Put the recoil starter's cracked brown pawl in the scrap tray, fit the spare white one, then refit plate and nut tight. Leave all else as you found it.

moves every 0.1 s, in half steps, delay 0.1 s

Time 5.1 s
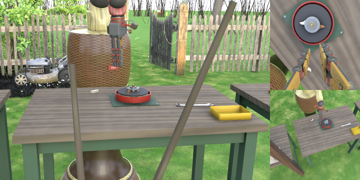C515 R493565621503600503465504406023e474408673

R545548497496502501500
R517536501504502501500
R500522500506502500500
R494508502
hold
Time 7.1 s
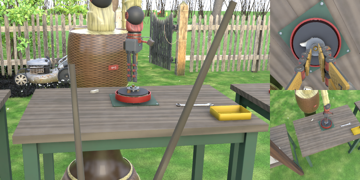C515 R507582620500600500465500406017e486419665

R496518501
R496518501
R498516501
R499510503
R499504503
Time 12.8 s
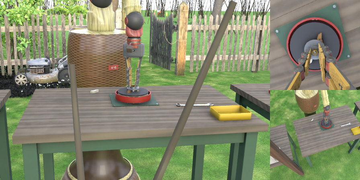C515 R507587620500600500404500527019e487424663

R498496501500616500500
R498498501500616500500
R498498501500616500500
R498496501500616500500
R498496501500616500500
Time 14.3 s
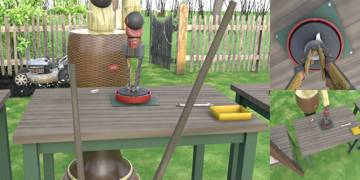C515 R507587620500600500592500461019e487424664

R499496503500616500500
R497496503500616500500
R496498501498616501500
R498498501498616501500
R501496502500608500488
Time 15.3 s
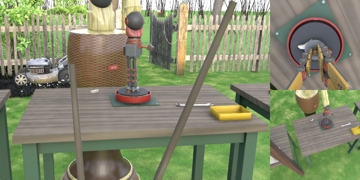C515 R507587620500600500467500405012e487424664

hold
hold
hold
hold
R499496503500494500500
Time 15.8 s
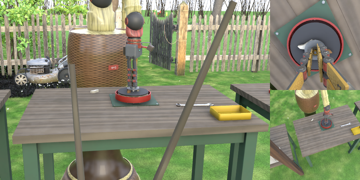C515 R507587620500600500468500405011e487424664

R499496503500452500500
R499496503500408500500
R499496503499388498500
R499496503499384498500
R499496503500384500500
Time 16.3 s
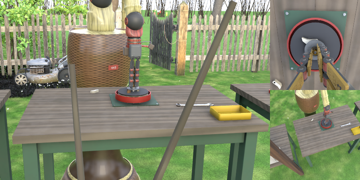C515 R507587620500600500534500406011e487424664

R499496503500384500500
R499496503500384500500
R499496503502384499500
R499496503502384499500
R499496503500384500500
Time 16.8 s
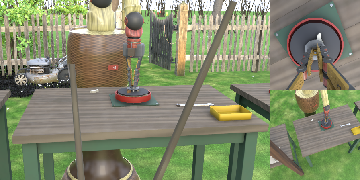C515 R506587620500600500599500486011e486424664

R499496503500384500500
R499496503500384500500
R499496504500384500500
R499496504500384500500
R499496504502384499500
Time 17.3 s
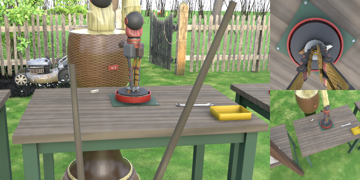C515 R507587620500600500558500581011e486424664

R499496504502384499500
R499496504500384500500
R499496504500384500500
R497496505500384500500
R497496505500382500500
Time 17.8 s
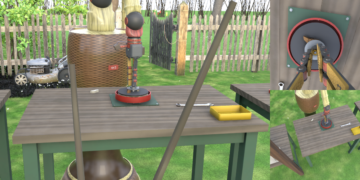C515 R507587620500600500455500589011e487425664

R497496505502382499500
R497496503502384499500
R497496503500384500500
R497496503500392500500
R497496503500432500500
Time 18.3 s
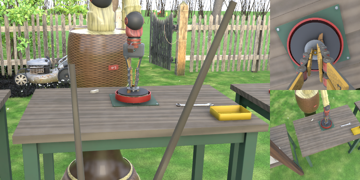C515 R507587620500600500400500501011e486425665

hold
hold
hold
R497496503501500502510
R497496503501500502508
hold
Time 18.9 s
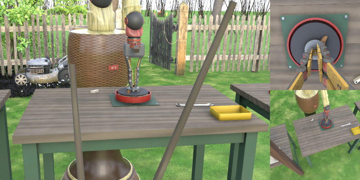C515 R507587620500600500402500481011e486425665

hold
hold
hold
R500498500500526500500
R498496501500574500500
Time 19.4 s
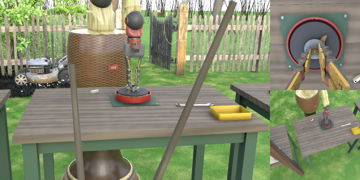C515 R506587620499600500402499481019e487425665

R498496501500606500500
R498496501498614501500
R499496503498616501500
R499496503500616500500
R499498503500616500500
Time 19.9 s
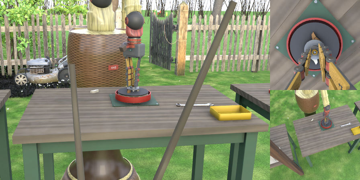C515 R507586620500600500424500565019e486425665

R498498501500616500500
R498498501500616500500
R498496501500616500500
R499498503500616500500
R499498503498616501500
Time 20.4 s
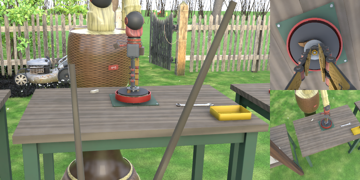C515 R507587620500600500522499597019e486425665

R499498503500616500500
R498496501500616500500
R496496501500616500500
R498496501500616500500
R499496503500618500500
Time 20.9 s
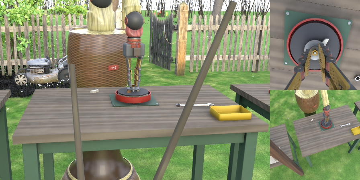C515 R507587620500600500597500525019e486425665

R499498503500616500500
R498498501500616500500
R498496501500616500500
R498496501500616500500
R499498503500616500500
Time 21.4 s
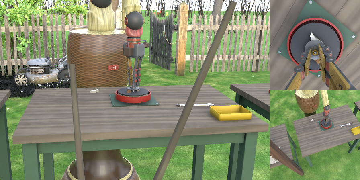C515 R507587620500600500567500426019e486425665

R499498503500616500500
R498496501498616501500
R498496501498590501487
R499496503500544500500
hold
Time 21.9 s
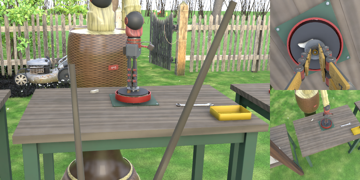C515 R507587620500600500472500404019e486425665

hold
R498498501500500500500
hold
hold
hold
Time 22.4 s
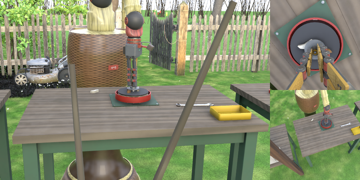C515 R507587620500600500467500406012e486425665

R499498503500474500500
R499498503500428500500
R499498503500396500500
R499498503502384499500
R499498503502384499500
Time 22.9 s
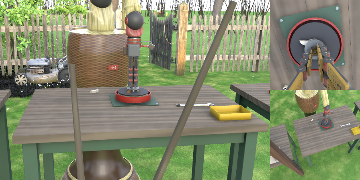C515 R507587620500600500512500401011e486425665

R499498503500384500500
R499498503500384500500
R499498503502384499500
R499498503502384499500
R499498504500384500500
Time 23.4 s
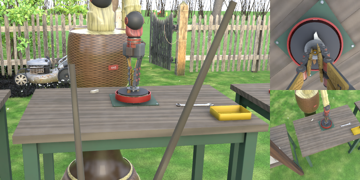C515 R507587620500600500594500465011e486425665

R499498504500384500500
R499498504502384499500
R499498504502384499500
R497498505500384500500
R497498505500382500500
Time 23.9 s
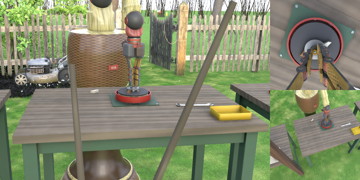C515 R507586620500600500574500567011e486425665

R497498503502382499500
R497498503502384499500
R497498503500384500500
R497498503500384500500
R497498503500384500500
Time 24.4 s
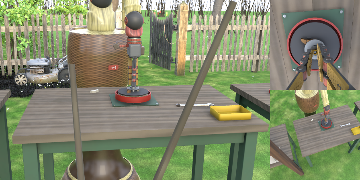C515 R507586620500600500474500597011e486425666

R497498503500384500500
R497498503500384500500
R497498503500384500500
R497498503500384500500
R497498503500410500500
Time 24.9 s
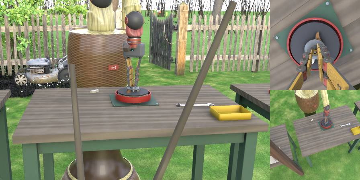C515 R507586620500600500402500522011e486425666

R499498503500456500500
hold
hold
R497498503500500500510
R497498503500500500507
hold
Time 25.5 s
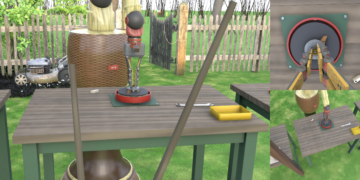C515 R507586620499600500402499481011e486425666

hold
hold
R499496498
R499496498500508500500
R500496500500548500500
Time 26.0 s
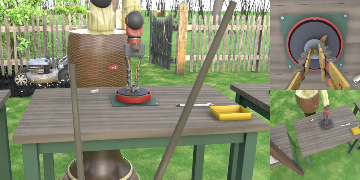C515 R507586620499600500402499482019e486425666

R499496503500592500500
R499496503500612500500
R498496501500616500500
R498496501498616501500
R498498501498616501500
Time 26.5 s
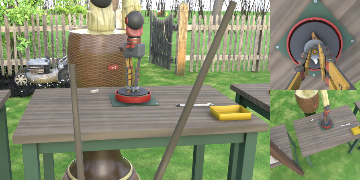C515 R507586620500600500424499565018e486425666

R499498503500616500500
R499496503500616500500
R498496501500616500500
R498496501500616500500
R498498501500616500500
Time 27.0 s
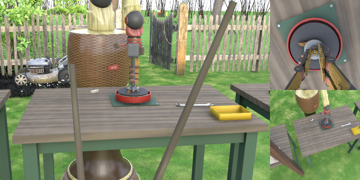C515 R507586620500600500522500597019e486425666

R499498503500616500500
R499498503500616500500
R498496501498616501500
R498496501500616500500
R499498503500616500500
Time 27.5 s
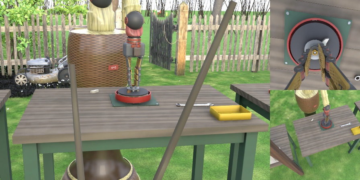C515 R507586620500600500597500525019e486425666

R499498503500616500500
R499496503500616500500
R498496501500618500500
R496498501500616500500
R498498501500616500500
